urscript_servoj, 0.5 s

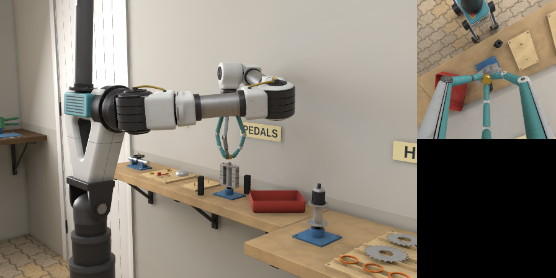R joints 98 45 -82 103 -84 100 -150, 485 -137 151, 0 0 -100, 87 49 0, 20, tips 0 -16 198, 14 8 199, -15 9 199. Torso joints 319. Camera -689 -1216 469, 70 70 -16, 71 -71 0
servoj([1.7165, 0.7832, -1.4284, 1.7994, -1.4649, 1.7537, -2.6222])
rq_move(225)
set_thumb([0.000, -0.016, 0.198])
set_index([0.014, 0.008, 0.199])
set_middle([-0.015, 0.009, 0.199])
set_torso([0.319])

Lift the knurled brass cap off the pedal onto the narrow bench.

servoj([1.6262, 0.9321, -1.5190, 2.0631, -1.5569, 1.6125, -1.9978])
rq_move(247)
set_thumb([0.000, -0.011, 0.197])
set_index([0.007, 0.003, 0.196])
set_middle([-0.007, 0.003, 0.196])
set_torso([0.317])
